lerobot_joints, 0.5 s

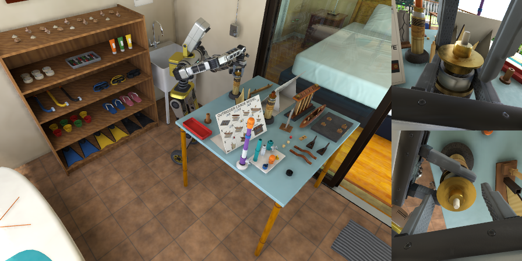R joints 114 -7 -98 56 -64 95 -7, 465 81 1158, 0 0 -100, 94 -35 0, 72. L joints 19 35 -16 120 -95 42 -32, 469 78 1127, 50 -86 -4, -86 -50 0, 46. Torso joints 464. Base. Camera 832 -1802 2211, -28 68 -68, 93 38 0
{"right_j1.pos": 114.1, "right_j2.pos": -7.2, "right_j3.pos": -97.9, "right_j4.pos": 56.1, "right_j5.pos": -64.2, "right_j6.pos": 94.6, "right_j7.pos": -7.1, "right_grip.pos": 66, "left_j1.pos": 19.4, "left_j2.pos": 34.6, "left_j3.pos": -15.6, "left_j4.pos": 120.3, "left_j5.pos": -94.9, "left_j6.pos": 42.2, "left_j7.pos": -32.0, "left_grip.pos": 42, "t1.pos": 464.2, "forward.pos": 0.0, "left.pos": 0.0, "turn_left.pos": 0.0}

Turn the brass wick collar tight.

{"right_j1.pos": 110.7, "right_j2.pos": -6.9, "right_j3.pos": -91.7, "right_j4.pos": 56.2, "right_j5.pos": -70.5, "right_j6.pos": 97.8, "right_j7.pos": -68.4, "right_grip.pos": 66, "left_j1.pos": 19.4, "left_j2.pos": 34.6, "left_j3.pos": -15.6, "left_j4.pos": 120.3, "left_j5.pos": -94.9, "left_j6.pos": 42.2, "left_j7.pos": -31.9, "left_grip.pos": 33, "t1.pos": 464.3, "forward.pos": -0.1, "left.pos": 0.0, "turn_left.pos": 0.0}
